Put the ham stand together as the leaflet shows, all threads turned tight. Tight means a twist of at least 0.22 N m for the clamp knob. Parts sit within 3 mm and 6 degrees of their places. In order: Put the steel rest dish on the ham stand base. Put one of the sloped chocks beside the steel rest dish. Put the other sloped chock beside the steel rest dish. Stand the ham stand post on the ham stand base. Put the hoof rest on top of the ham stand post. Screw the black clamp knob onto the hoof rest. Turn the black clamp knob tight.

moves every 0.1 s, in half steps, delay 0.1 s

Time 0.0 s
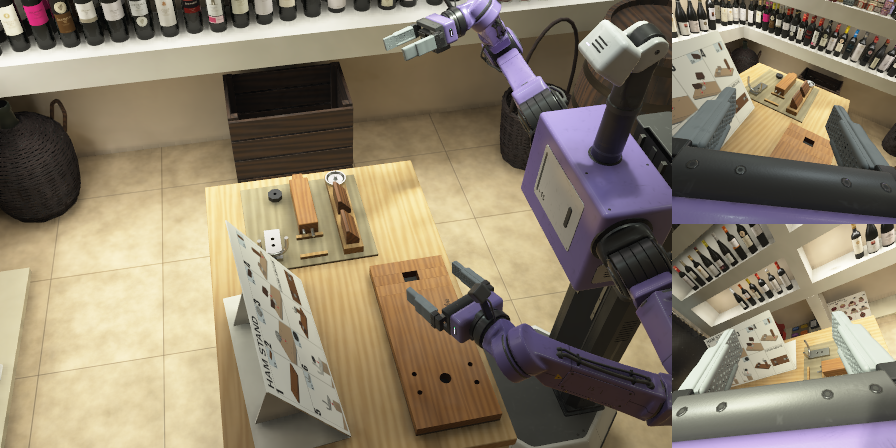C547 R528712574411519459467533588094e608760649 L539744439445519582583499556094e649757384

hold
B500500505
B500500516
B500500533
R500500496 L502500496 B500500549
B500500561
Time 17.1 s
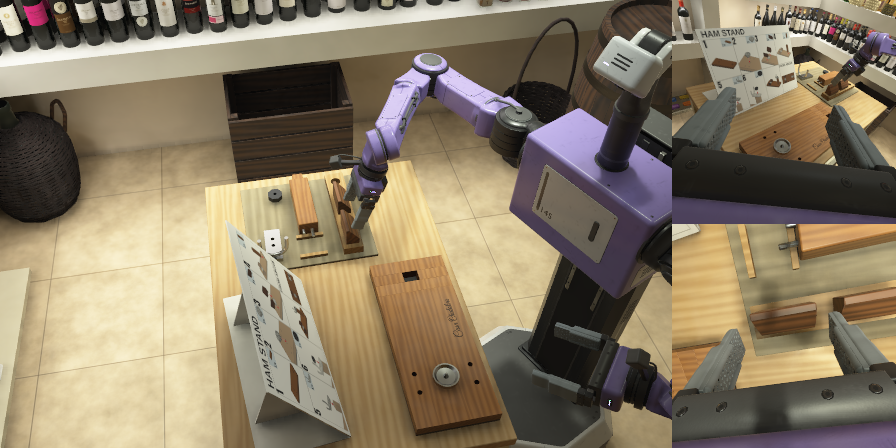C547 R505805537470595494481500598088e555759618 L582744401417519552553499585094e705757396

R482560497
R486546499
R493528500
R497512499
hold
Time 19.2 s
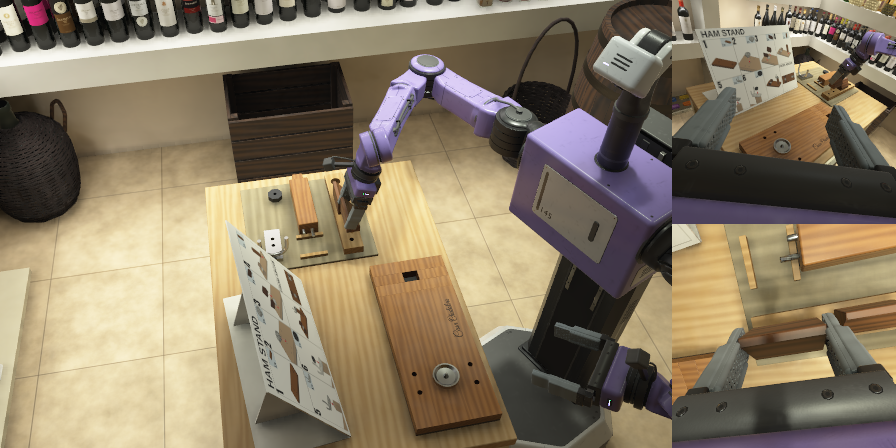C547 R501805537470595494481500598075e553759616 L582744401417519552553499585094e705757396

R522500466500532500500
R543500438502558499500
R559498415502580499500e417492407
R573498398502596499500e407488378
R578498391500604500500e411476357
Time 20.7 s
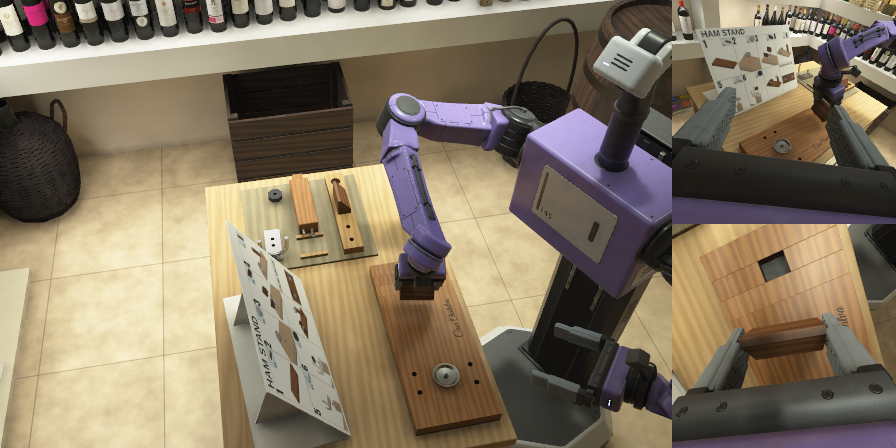C547 R542804480503595532600500491075e532738547 L582744401417519552553499585094e705757396

R585498375497608499500e544482403
R585498375497608499500e544490412
R584498373497608499500e546492420
R582500374497608499500e546496427
R576506383497600499500e544500436
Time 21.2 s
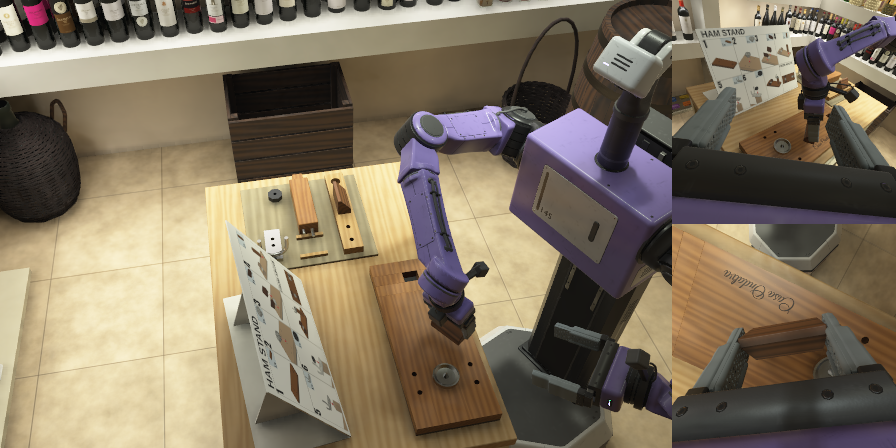C547 R559804455523595522566501425075e541735526 L582744401417519552553499585094e705757396

R565514396497588499500e540504445
R547522425497564499500e528508461
R529528451497542499500e517510474
R514522476e506510487
hold
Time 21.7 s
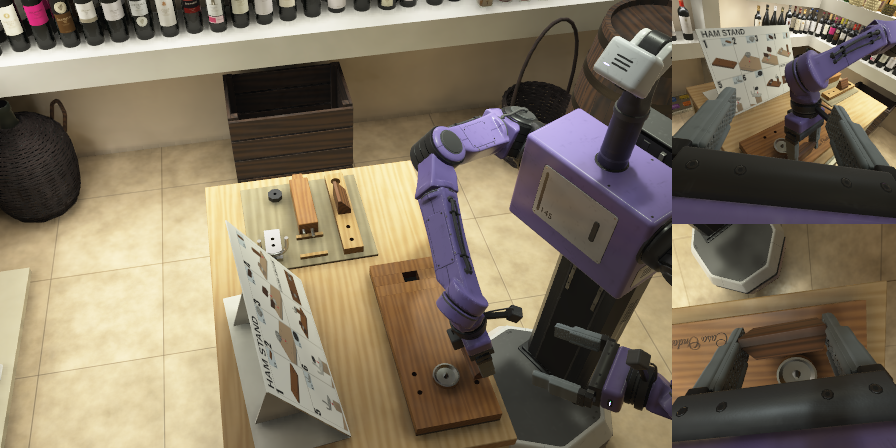C547 R571808437531595508522501402075e548735515 L582744401417519552553499585094e705757396

hold
hold
R500500500500502500500
hold
hold
hold
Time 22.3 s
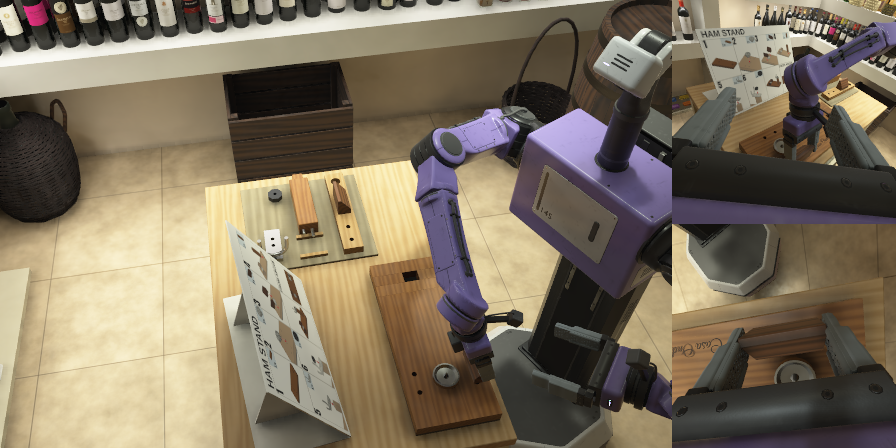C547 R571809437531595506519500402075e549736515 L582744401417519552553499585094e705757396

R500502500
R498506501
R498510501
R498512501498498501500
R498514501
R498514501
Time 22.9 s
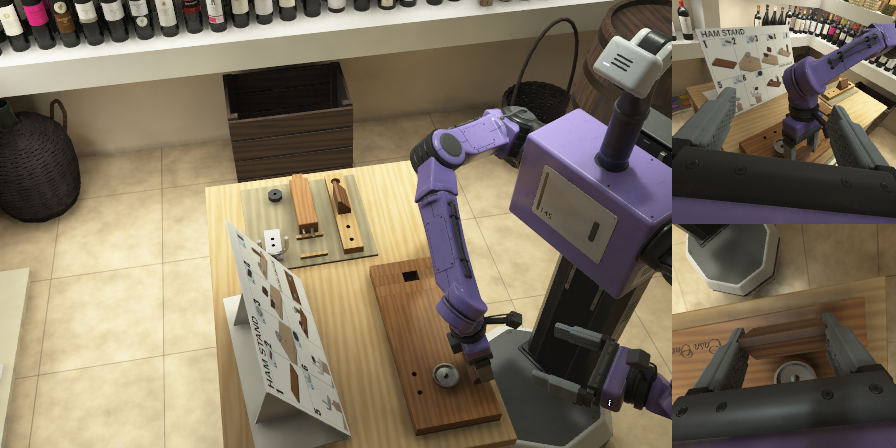C547 R571810437531595506519500402075e548737514 L582744401417519552553499585094e705757396

R501514502
R501514502
R500516500
R500516500
R500516500
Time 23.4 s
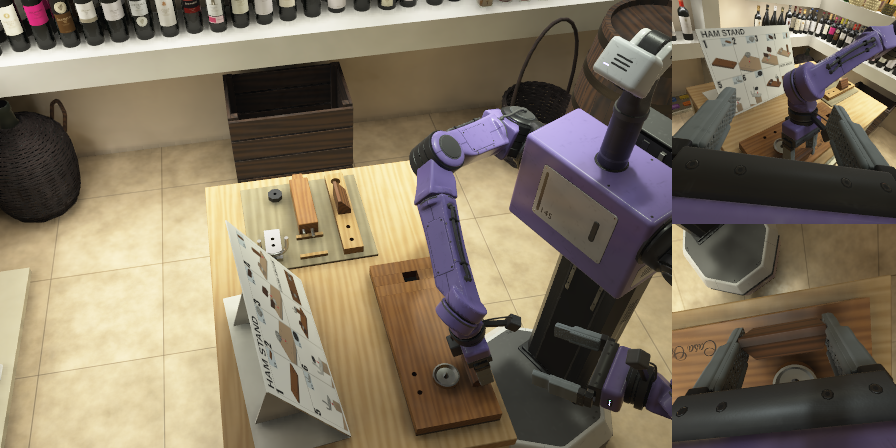C547 R571813437530595506520500402075e548738514 L582744401417519552553499585094e705757396

R500512500
R500508500
hold
hold
R500500500
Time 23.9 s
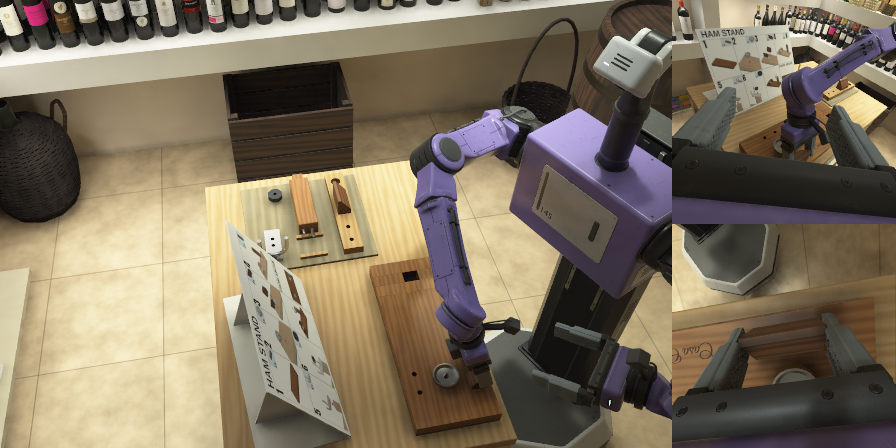C547 R571815437531595506520500402075e548739514 L582744401417519552553499585094e705757396

hold
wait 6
R500500500500500500513
hold
hold
hold
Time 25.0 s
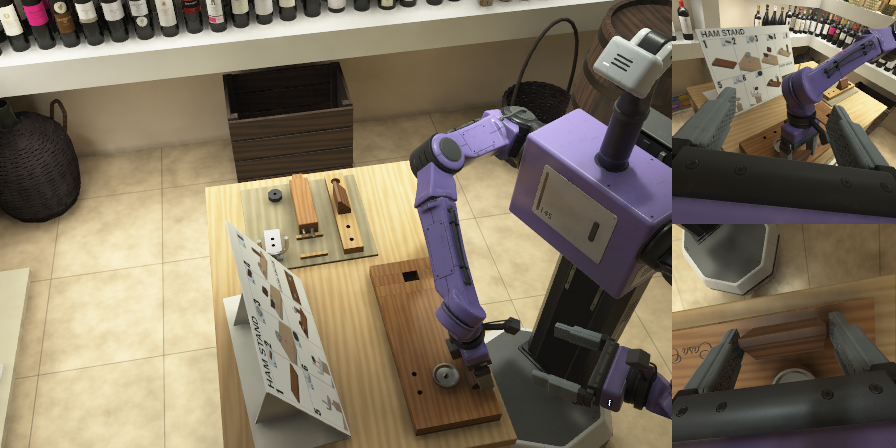C547 R571815437531595506520500402088e548739514 L582744401417519552553499585094e705757396

hold
R500486500
R499468503
R494440513500494500500
R488416528500484500500
R470422561500460500500e479464547
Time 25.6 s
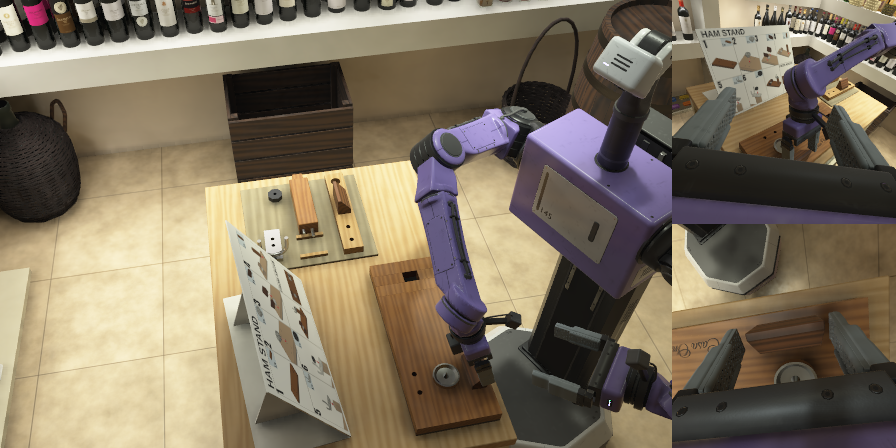C547 R570810437530595506521500402088e548737515 L582744401417519552553499585094e705757396

R450448598500436500500e460478567
R434478626500416500500e447494581
R424494641502406499500e445500589
R423500643502402499500e448506594
R423502643503402501500e454506600
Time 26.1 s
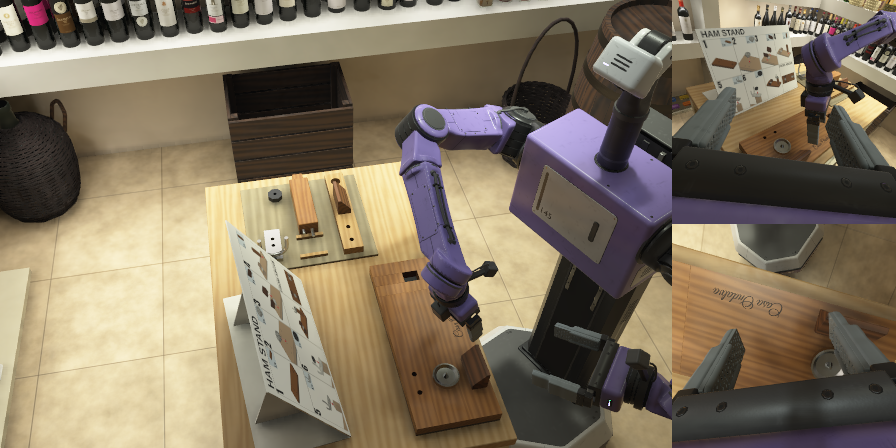C547 R559801459524595519564499423088e541732528 L582744401417519552553499585094e705757396

R423502643503402501500e458512607
R421502643503402501500e462518614
R421502643503400501500e469522622
R420504641503400501500e475530630
R421502640501402502500e485538638
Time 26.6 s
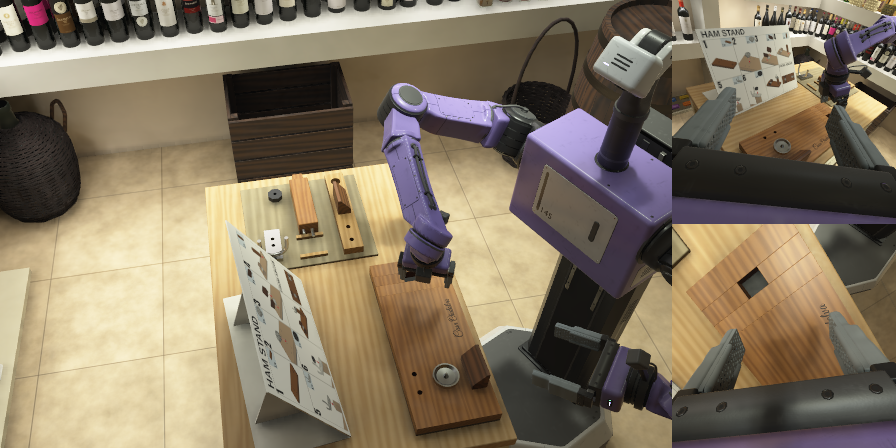C547 R544801487506595530598499482088e532734551 L582744401417519552553499585094e705757396

R420502638501402502500e495548648
R422502637501402502500e509556656
R421504635503402501500e525566659
R421504635504402502500e543570660
R421504635504402502500e565572661
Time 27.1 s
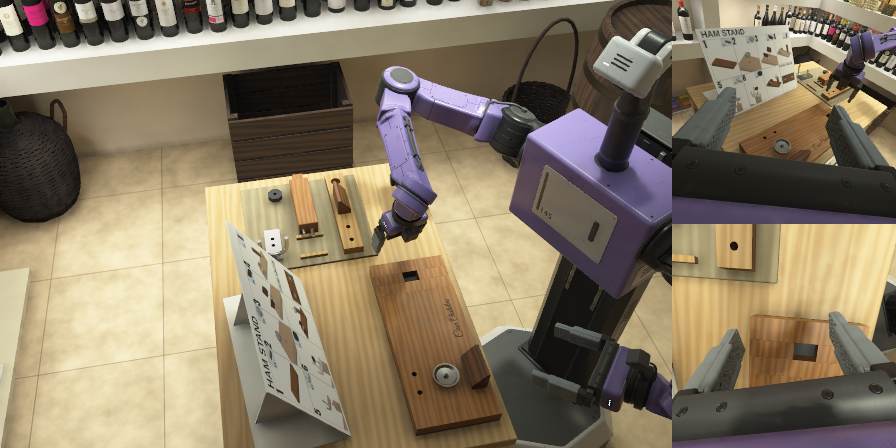C547 R528802515485596525587500549088e532744581 L582744401417519552553499585094e705757396

R423502634502402503500e588568661
R426502635501402502500
R426502635502402503500
R426502635502404503500
R431500625504408502500
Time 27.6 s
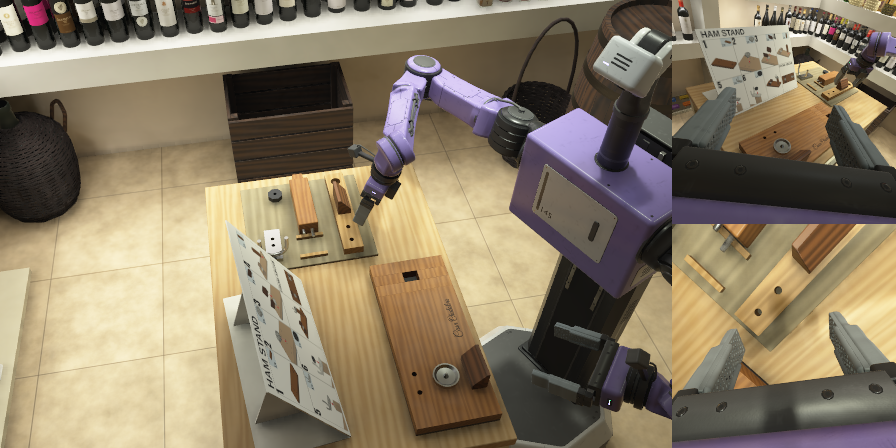C547 R512802542472595510535501594088e550757614 L582744401417519552553499585094e705757396

R437500615502416503500
R451500591501430502500
R465502567501448502500
R479500540501468502500
hold
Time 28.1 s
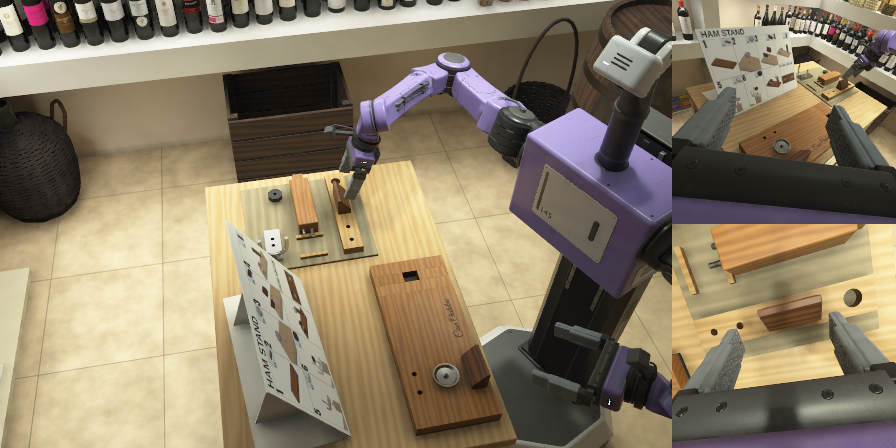C547 R501802562470595495485501599088e571764627 L582744401417519552553499585094e705757396

hold
R498500501
hold
hold
R495516499
R489534497
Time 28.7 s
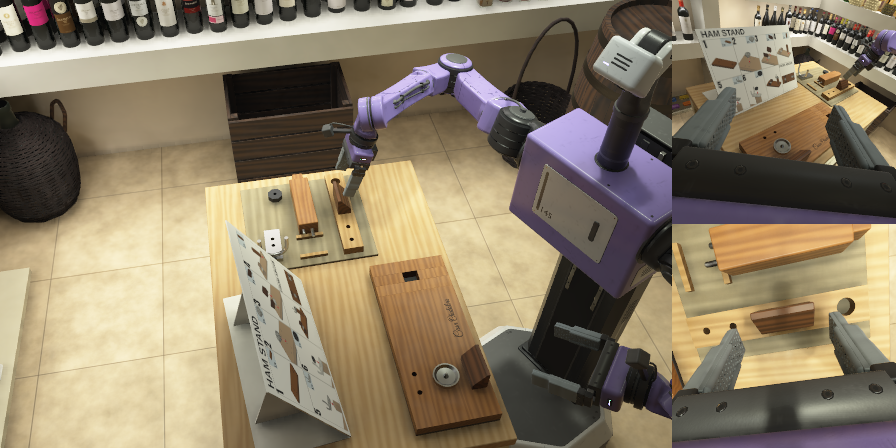C547 R500802564469595494481500598088e573765628 L582744401417519552553499585094e705757396

R484556496502498499500
R481566495
R482562497
R485550497
R492530498
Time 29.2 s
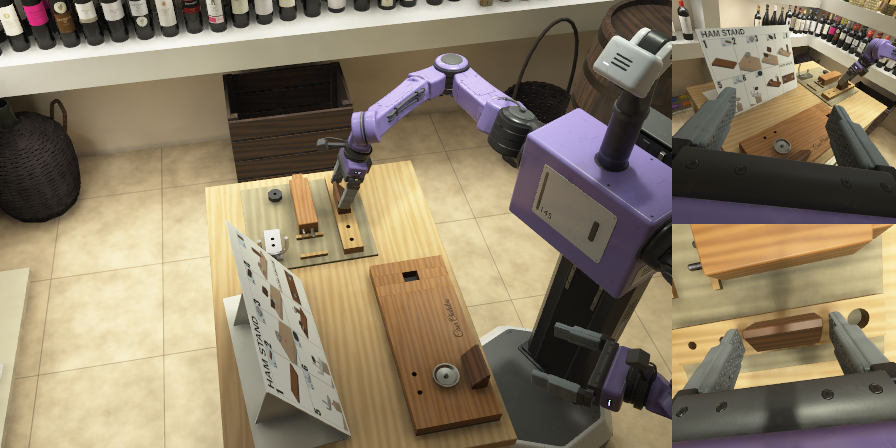C547 R497813563470595494480500598088e571765627 L582744401417519552553499585094e705757396

hold
hold
R500502500500500500460
R500500500500500500460
R500502500500500500460
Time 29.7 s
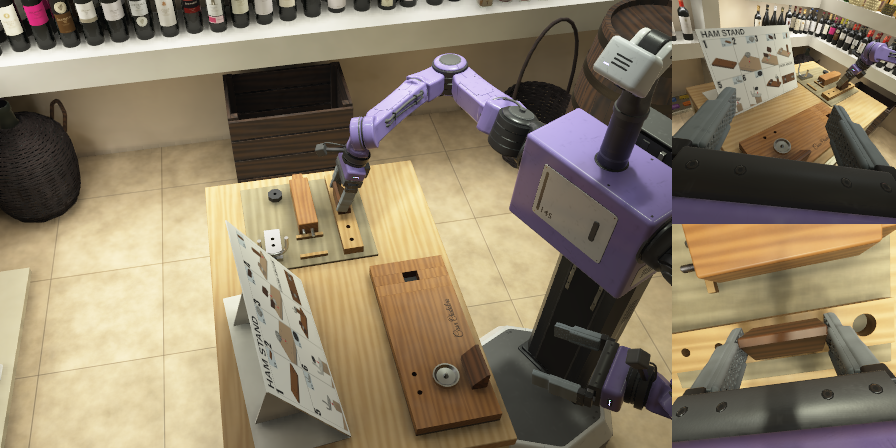C547 R496816562470595494480500598075e570765627 L582744401417519552553499585094e705757396

R498504501500500500490
R498500501500500500490
R498490501499500498490
R498476501
R500456500
R502444499
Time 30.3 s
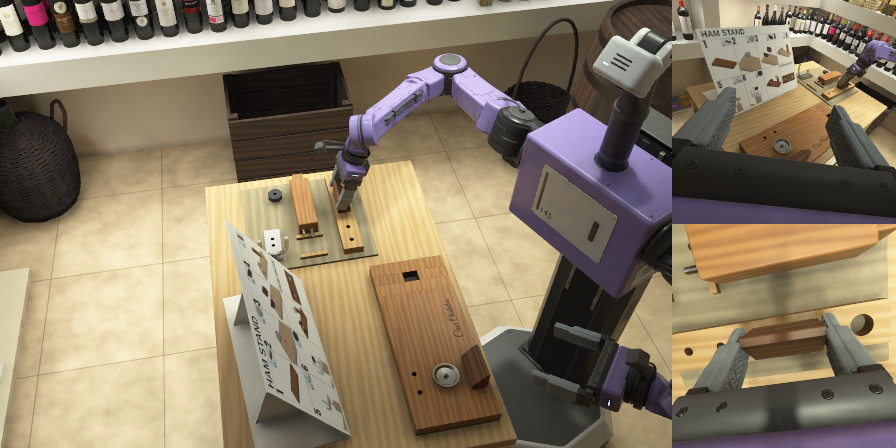C547 R496814563470595494480500598075e570765627 L582744401417519552553499585094e705757396

R502446499
R500458500
R500474500
hold
hold
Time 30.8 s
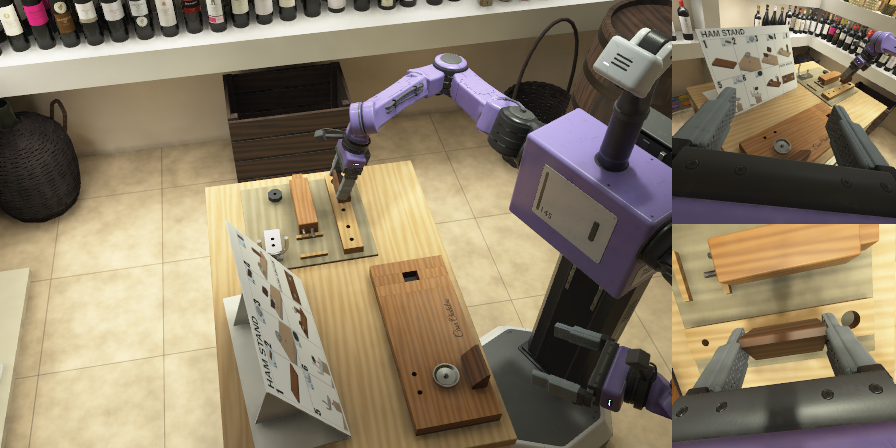C547 R496805563470595494480500598075e569765627 L582744401417519552553499585094e705757396

hold
hold
R505500481
R513500458
R524500422
R532498391
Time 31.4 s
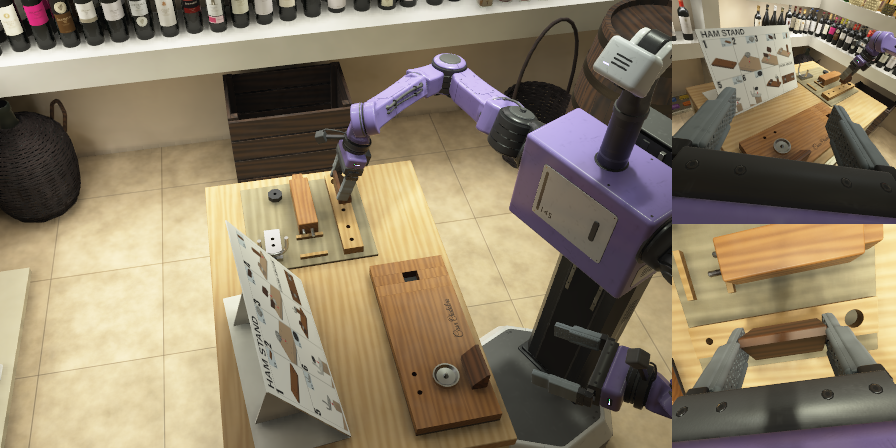C547 R497805560470595494480500598075e568764626 L582744401417519552553499585094e705757396

R540498369
R543498358
R545498354500500500500
R545498354
R545498354
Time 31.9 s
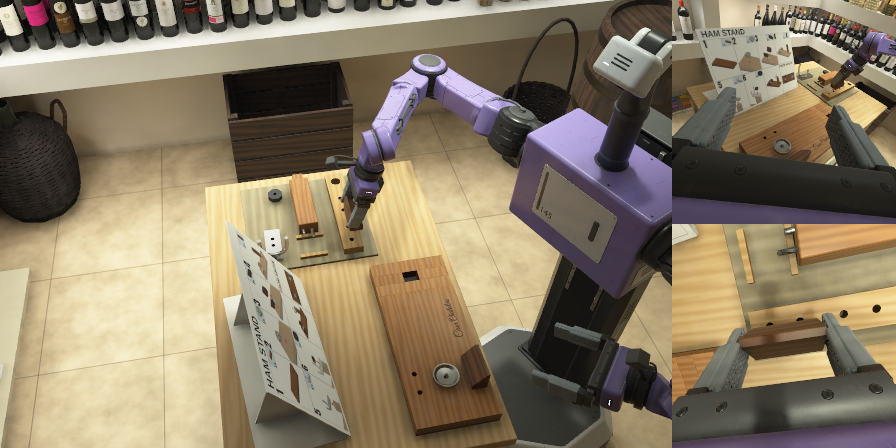C547 R504805535470595494480500598075e552758616 L582744401417519552553499585094e705757396

R545498354498500501500e416466387
R545498354e424466373
R545496354e435468367
R544496352e446466358
R544496352498500501500e457474354
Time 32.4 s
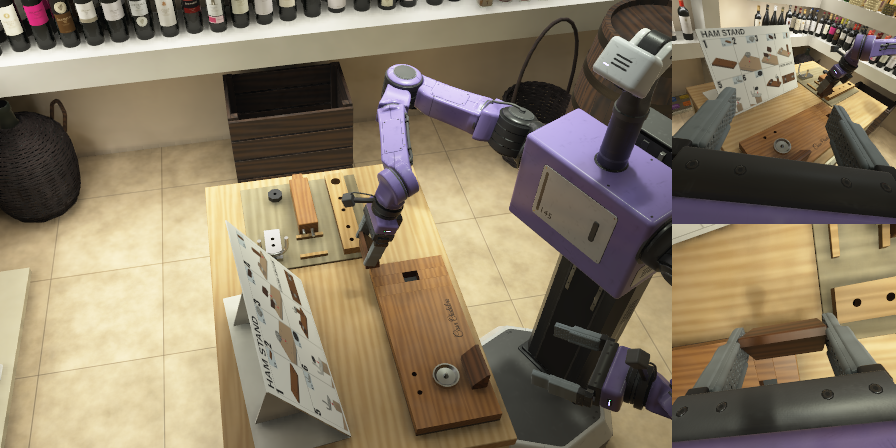C547 R513805505470595495481499598075e535751592 L582744401417519552553499585094e705757396

R544498352
R544498352
R544496352e497484347
R544496352e510488349
R544496352498500501500e521496352
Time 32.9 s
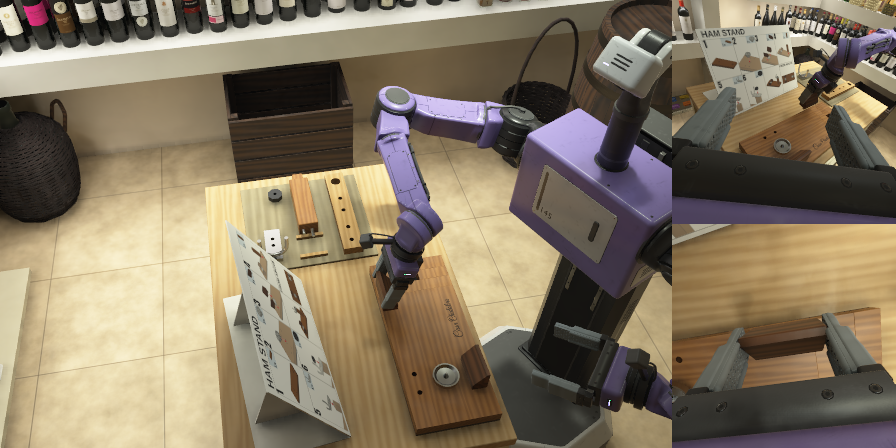C547 R523804472469595495481499598075e529745554 L582744401417519552553499585094e705757396

R545498354e533500354
R543498358e544504359
R541500363e553510368
R536506378e554518386
R530512395
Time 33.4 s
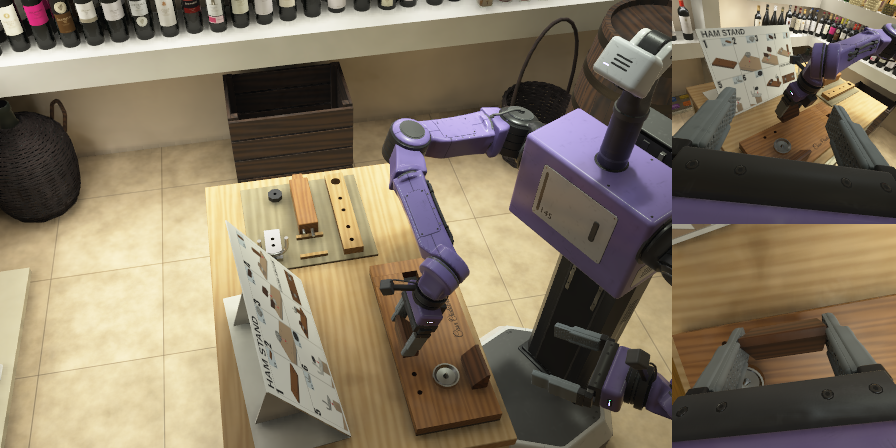C547 R531804445469595495481499598075e535745531 L582744401417519552553499585094e705757396

R520520426
R511524455
R503520477
hold
R499504498
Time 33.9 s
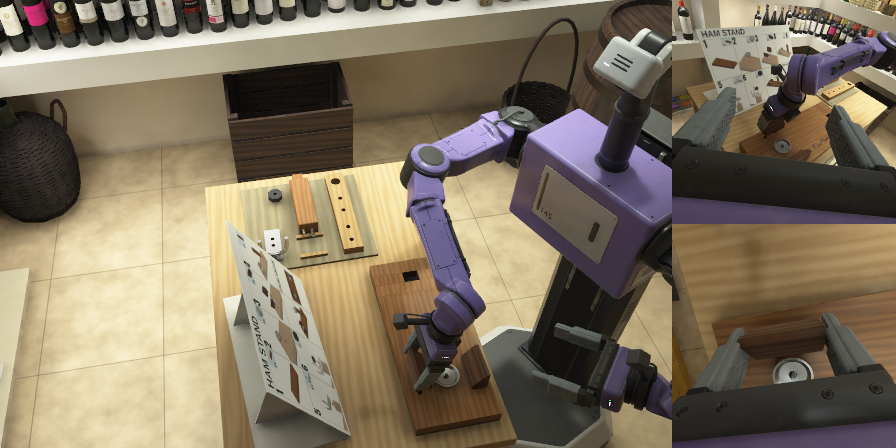C547 R535808430469595495481499598075e543749516 L582744401417519552553499585094e705757396

hold
hold
hold
R498502501
R498506501
R498510501
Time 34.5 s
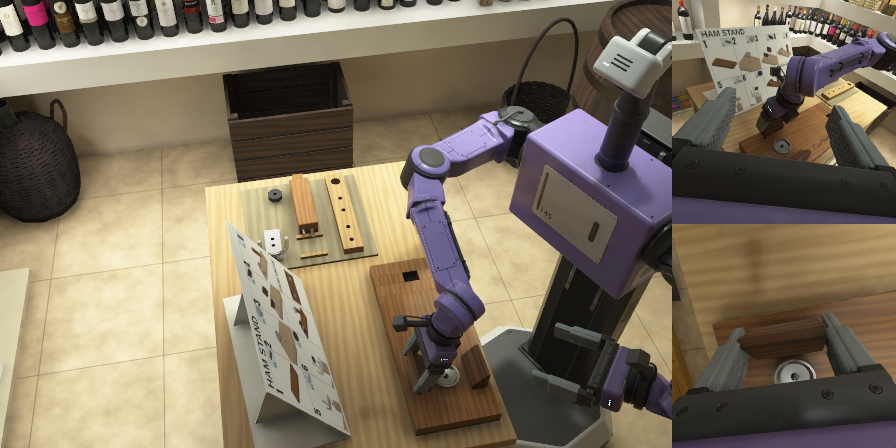C547 R535809430469595494481500598075e543749516 L582744401417519552553499585094e705757396

R498514501
R498514501
R501514502
R501514502
R501514502
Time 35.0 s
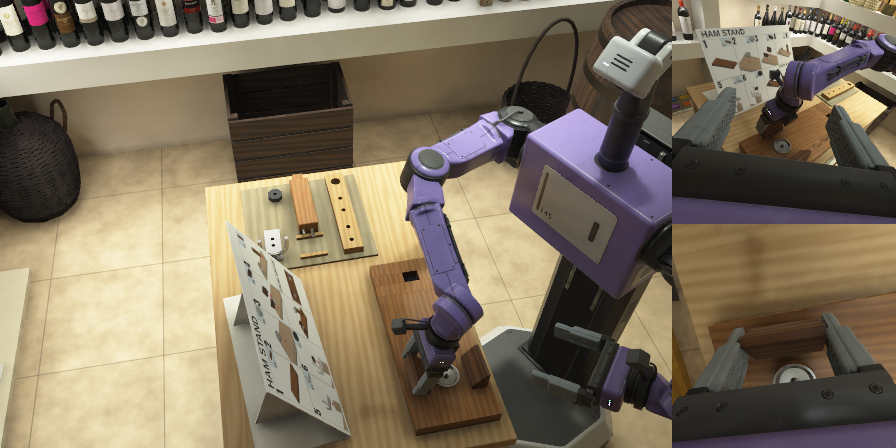C547 R535812430469595494481500598075e543750516 L582744401417519552553499585094e705757396

R500514500
R500514500
R500514500
R500514500e498514501
R500510500
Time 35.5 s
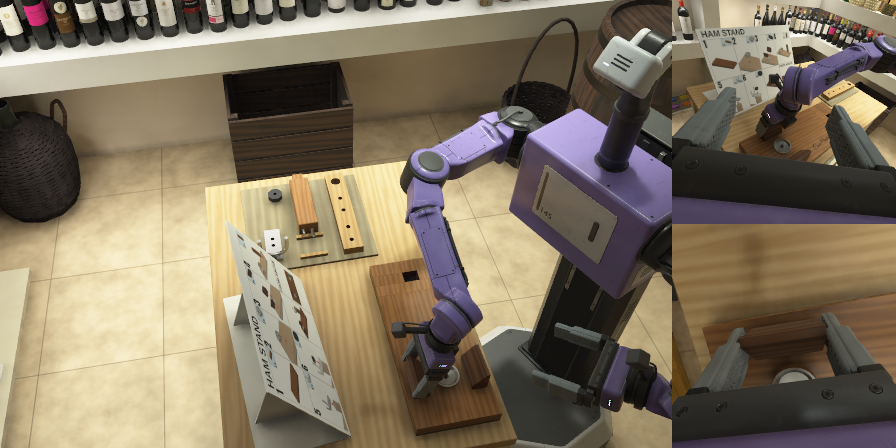C547 R535815430469595494481500598075e543752516 L582744401417519552553499585094e705757396

hold
hold
hold
R500504500500500500513
hold
hold
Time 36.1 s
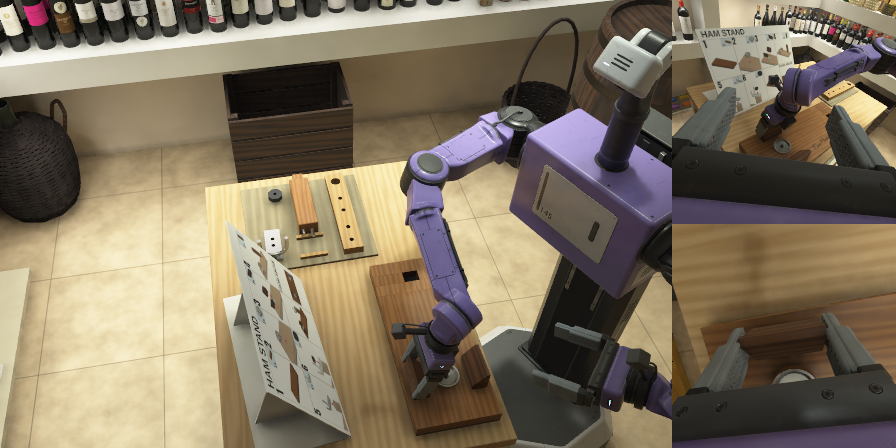C547 R535816430469595494481500598087e543753516 L582744401417519552553499585094e705757396

hold
R501492502
R501474502
R497448506498502501500
R488422519499508503500
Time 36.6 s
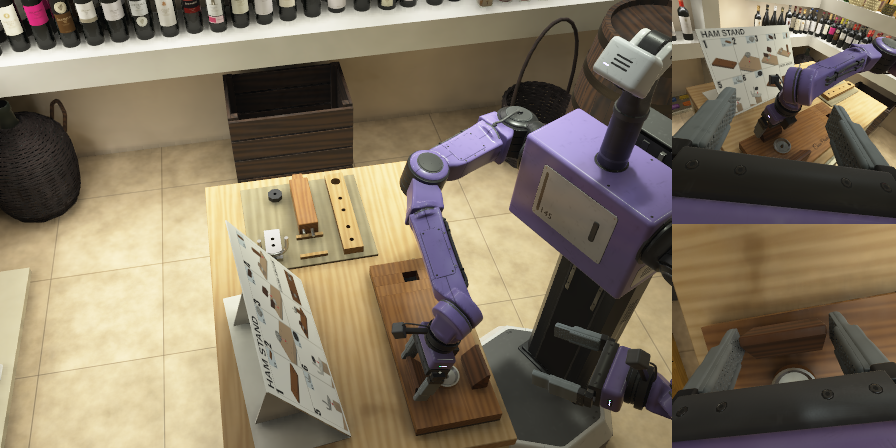C547 R535814430469595494481500598088e543752516 L582744401417519552553499585094e705757396

R475414544500516504500e483450535
R455434582501532506500e470452561
R439462614502544508484e461458580
R426486635502552508500e459462593
R423496643502554508500e463466595
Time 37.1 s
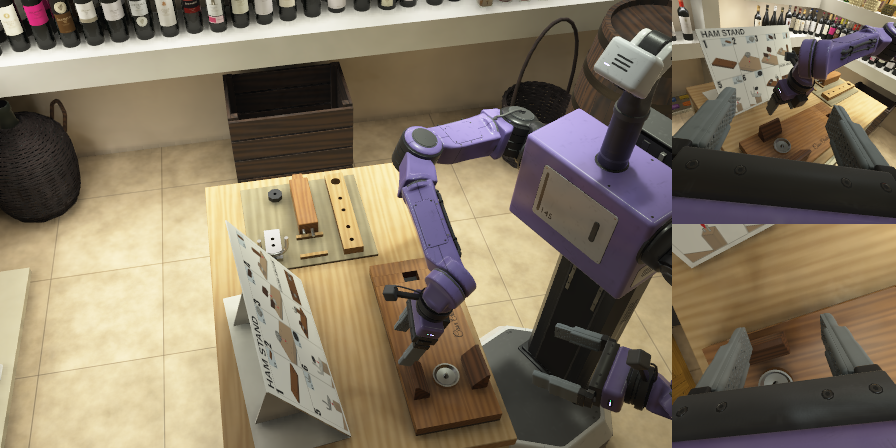C547 R528801443464593500499500600072e539743524 L582744401417519552553499585094e705757396

R423498646503556510500e470468596
R424500645503556510500e476474595
R424500645503556510500e481478592
R426500644505556509500e486482591
R426498644505556509500e491484588
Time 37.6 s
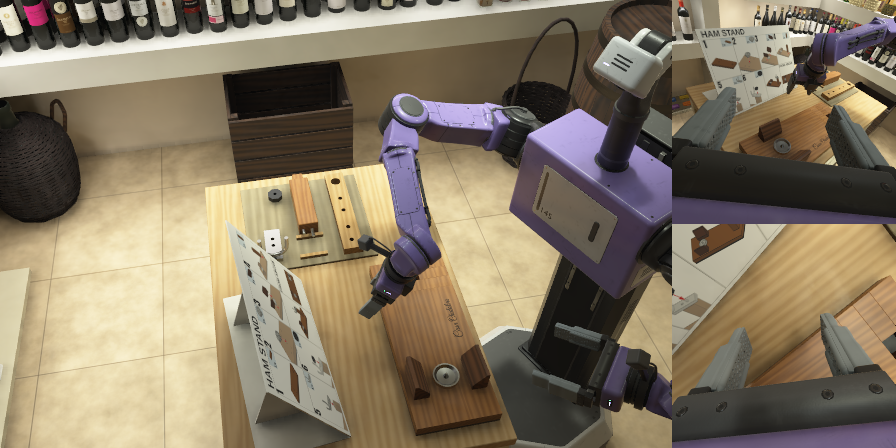C547 R512800472461591515537500593072e533737545 L582744401417519552553499585094e705757396

R427500646507556508500e495488584
R427500646507556508500e500488581
R427500646508556507500e502494575
R429500645508556507500e503498570
R429500645510558506500e505502564
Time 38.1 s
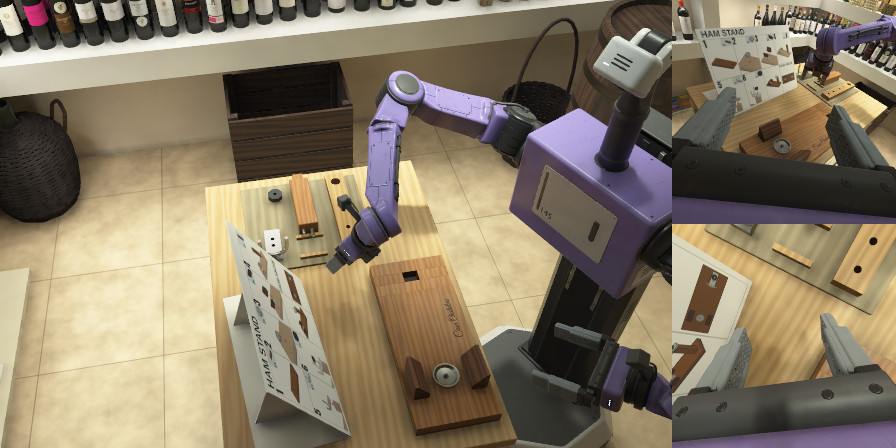C547 R497800502466588533569500572072e532734562 L582744401417519552553499585094e705757396

R429498645510558506500e506504559
R429500645510556506500e506506554
R431504644510556506500e506510550
R434514637510552506500e502516540
R443532621509546504500e498526529
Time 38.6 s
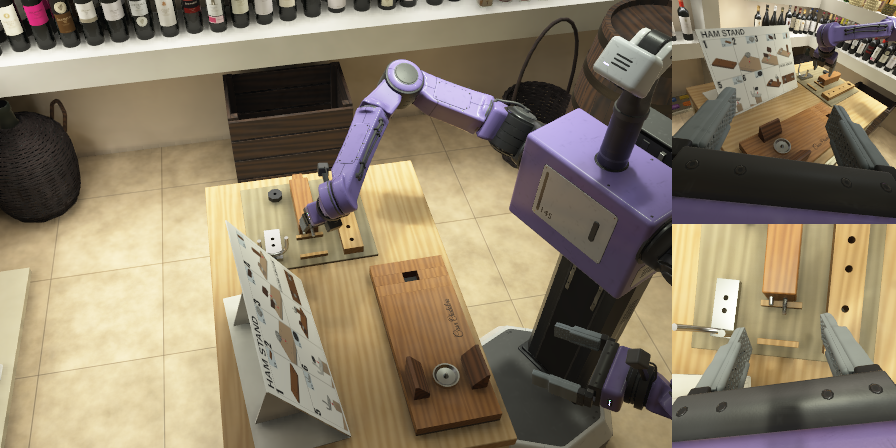C547 R483800531479584549592499539072e533735575 L582744401417519552553499585094e705757396

R455548595507536505500
R472552560505522504500
R486544529504512502500
R496526509
hold
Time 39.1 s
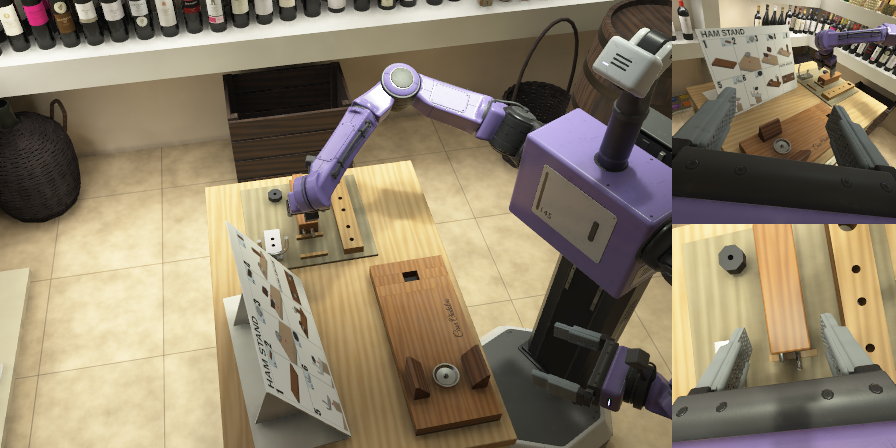C547 R476809546488582556598500520072e532740579 L582744401417519552553499585094e705757396

hold
hold
R498510508
R498522517
R495538528
R495550535
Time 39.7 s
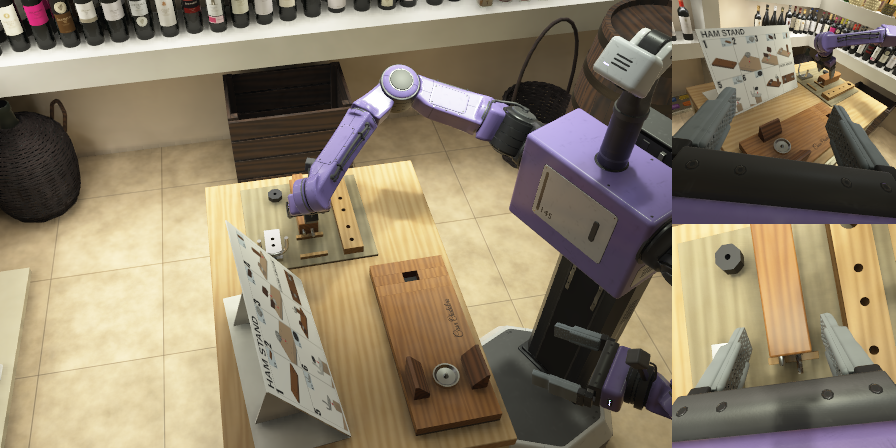C547 R476811547489582556598500520072e532741579 L582744401417519552553499585094e705757396

R494556538497500499500
R494556538
R496546533
R496534525
R497520515
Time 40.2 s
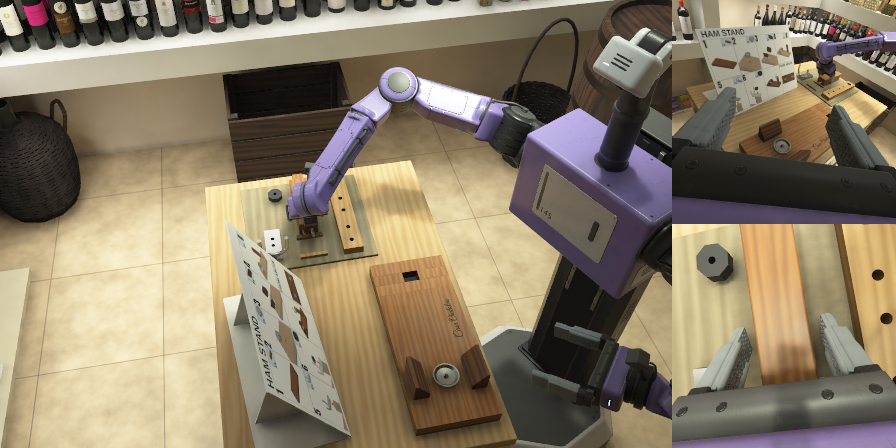C547 R475822554489582556598500519072e532746583 L582744401417519552553499585094e705757396

hold
hold
R500500500500500500460
R500500500500500500460
R500500500500500500460
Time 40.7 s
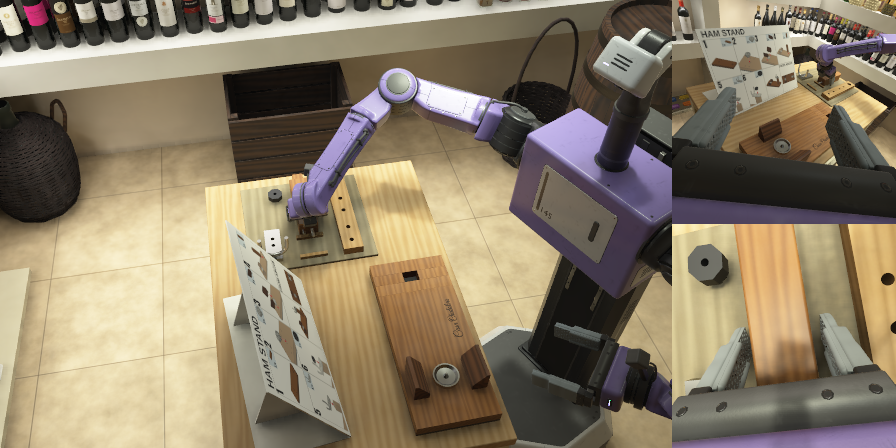C547 R474824556489582556598500520058e532747584 L582744401417519552553499585094e705757396

R500500500500500500490
R500498500500500500490
R500488500500500500490e501504506
R500474500
R500454500
R502440499
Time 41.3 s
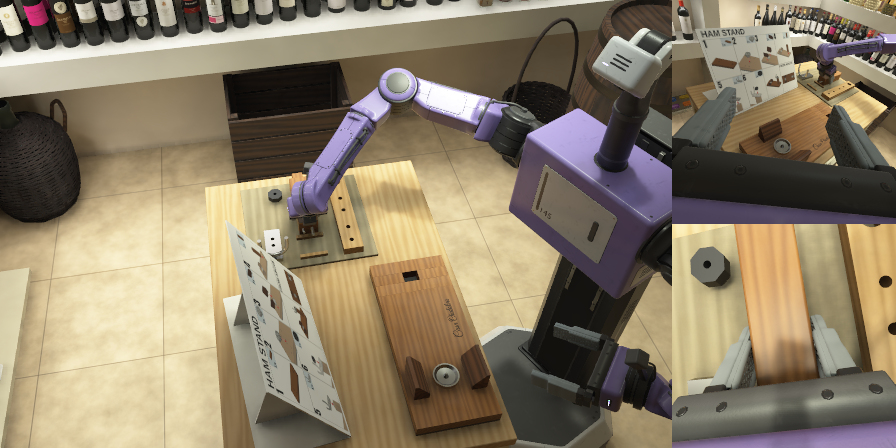C547 R474822556489583555598500520054e532747584 L582744401417519552553498585094e705757396

R502440499
R502452499
hold
R500486500
R500494500
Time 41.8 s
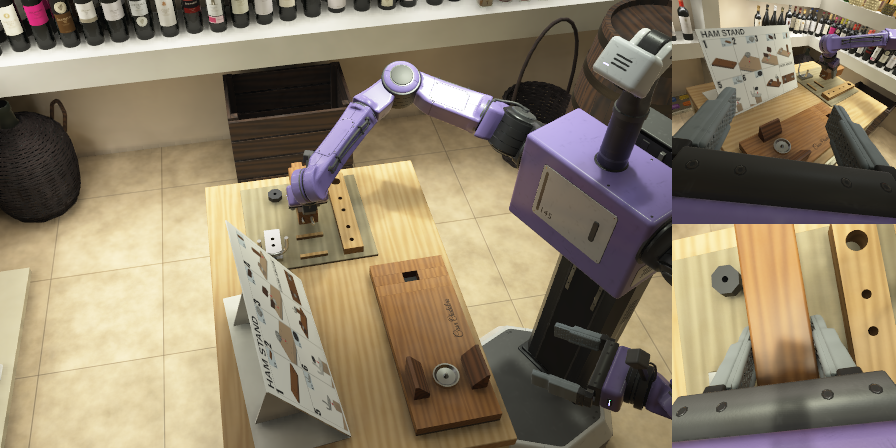C547 R475813556489583555598500520054e533744586 L582744401417519552553499585094e705757396

hold
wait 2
R500498500503500501500
R502486499
R503466498500498500500
R514436485493490495500
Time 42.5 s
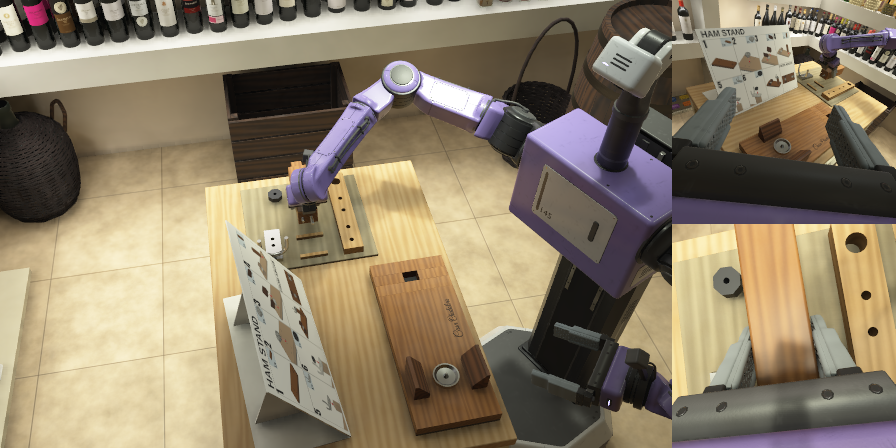C547 R474812556489582556598500520054e533743586 L582744401417519552553499585094e705757396

R534410467481478488500e523482540
R557406446468462477500e528488553
R575422429457450469500
R588444420450442464500
R593460414446440462500
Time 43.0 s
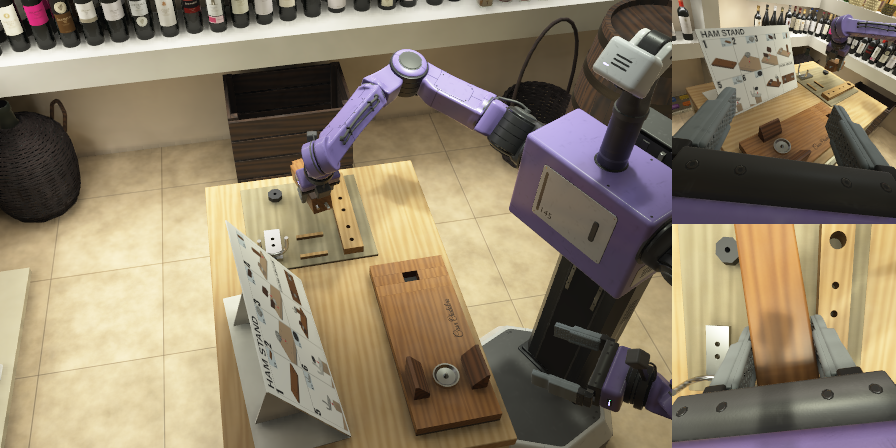C547 R483797547490593536591494541054e538740593 L582744401417519552553499585094e705757396

R597468412447438459500
R601470412449438456500
R604468412453438451500
R607466413458438448500
R609466417463438443500e484496472
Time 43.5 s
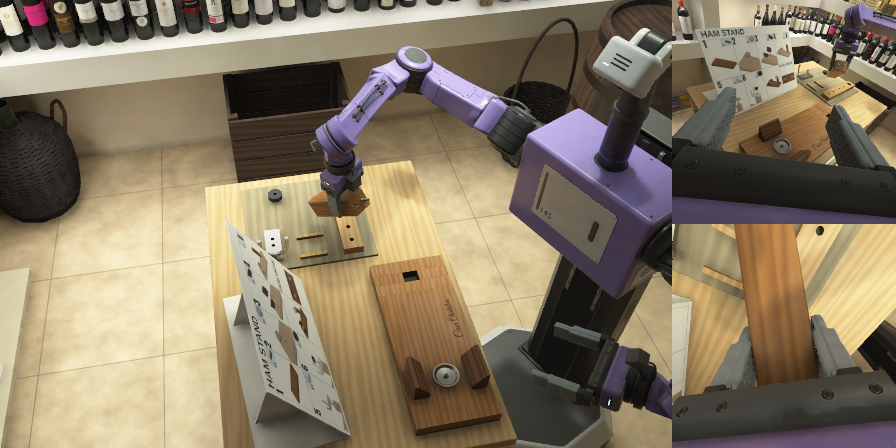C547 R503791529512599501562492578054e541743600 L582744401417519552553499585094e705757396

R609464421470440439500
R607464425476440438500
R604462428482442437500
R602464432485442437500
R597470435486442436500
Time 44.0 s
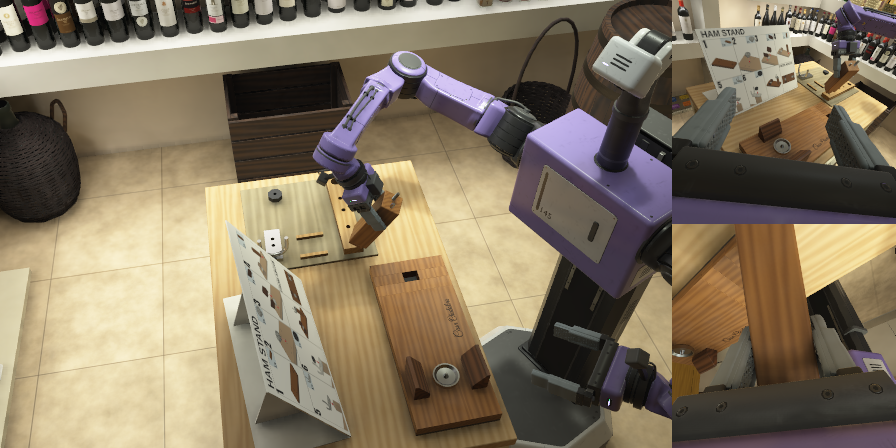C547 R525784514554584497520491598054e536740591 L582744401417519552553499585094e705757396

R589484442487446441500
R577504449491454448500
R559522462493464460500
R537534476495478475500
R519532489497490488500
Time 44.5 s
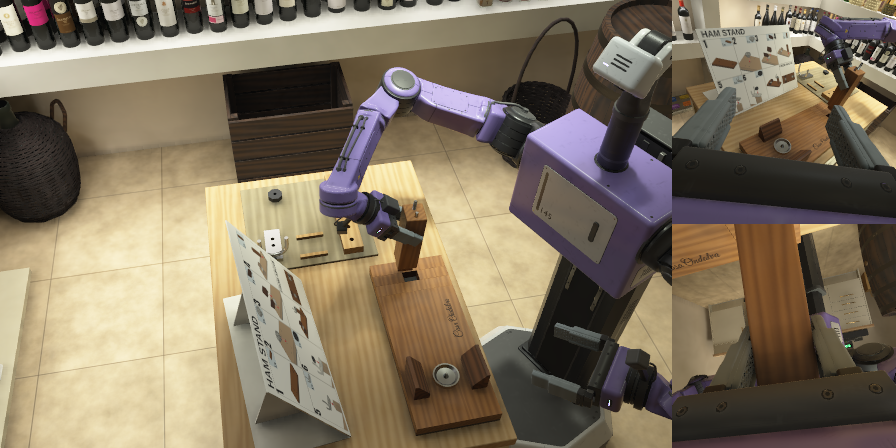C547 R541783503579559515483497599054e531739572 L582744401417519552553498585094e705757396

Re494518494
R503508501
hold
hold
hold
